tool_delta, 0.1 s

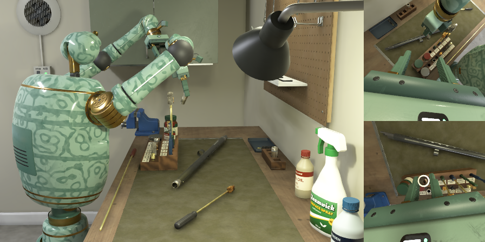R 17 222 1673, 20 98 7, 8 6 -99, 23. L -75 76 1815, 40 75 -53, -81 2 -58, 61. Base. Camera 1397, 0 20 98, 100 1 0

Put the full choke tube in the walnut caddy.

R447475498495516506478 L500500500 B500500500
